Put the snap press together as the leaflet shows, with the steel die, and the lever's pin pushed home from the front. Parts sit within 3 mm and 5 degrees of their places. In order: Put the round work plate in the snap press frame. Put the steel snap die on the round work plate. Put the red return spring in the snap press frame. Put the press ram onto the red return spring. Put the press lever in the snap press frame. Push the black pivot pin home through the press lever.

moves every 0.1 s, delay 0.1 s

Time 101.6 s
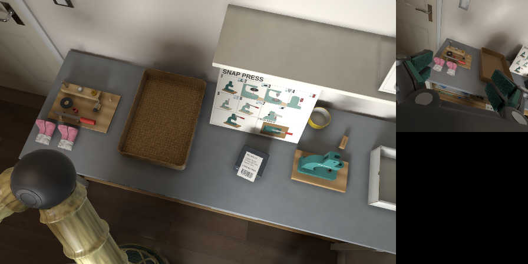C570 R344746305519543588598499480112e425649285

hold
B500500498
B500500492
B500500484
B500500475
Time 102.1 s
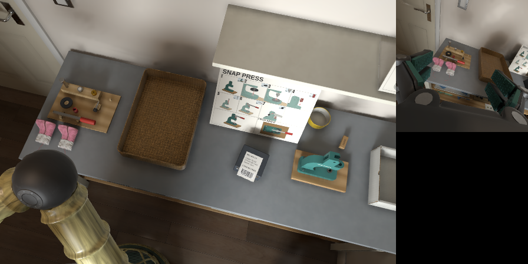C570 R346746306521543588597498477112e427649284

R501500500 B500500467
B500500460
R501500500 B500500453
B500500445
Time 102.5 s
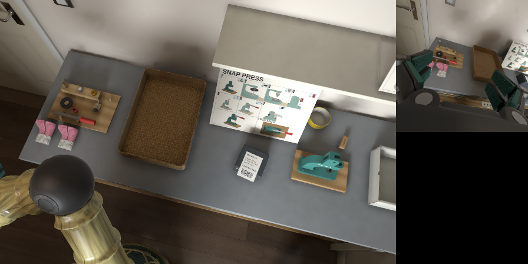C570 R360746311531543585594498466112e438649280

B500500440
B500500434
B500500429
B500500425
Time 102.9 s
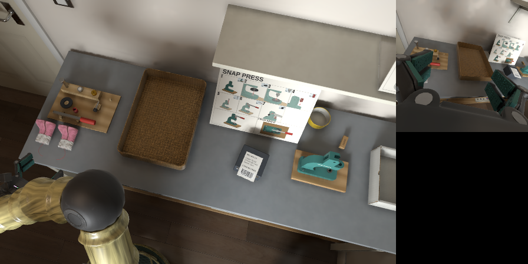C570 R384746317547543577586498449112e454649272

R501499500 B500500422
B500500419
B500500417
B500500416
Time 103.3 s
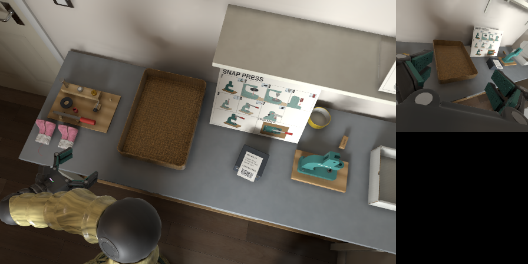C570 R415746317564543564571498430112e472649256

B500500416
B500500416
B500500418
B500500420
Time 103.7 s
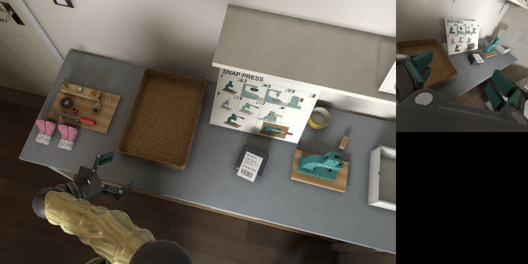C570 R446746309578543546552499414112e486649236

B500500423
B500500427
B500500432
B500500437
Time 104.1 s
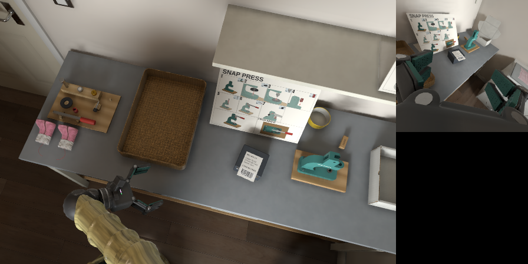C570 R471746296586543528532499405112e494649216

R499500500 B500500443
B500500449
B500500456
B500500464
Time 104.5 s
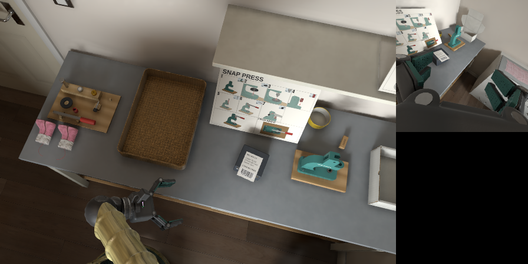C570 R487746283589543513515499401112e497649202

R499500501 B500500472
B500500479
B500500488
R499500501 B502500496
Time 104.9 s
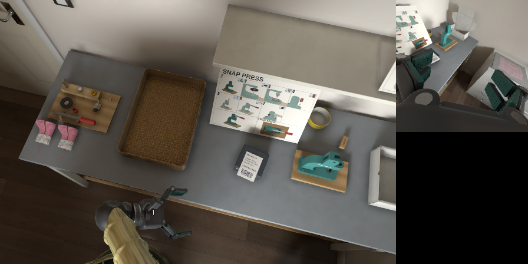C570 R492746279590543509510499401112e497649195

B509500500
B521500500
B534500500
B546500501
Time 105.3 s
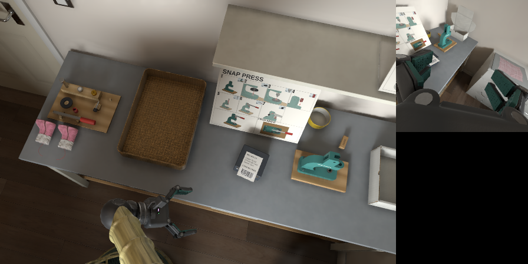C570 R499745281590543508510499401112e505649198

B555500501
B560500500
B562500500
B562500500
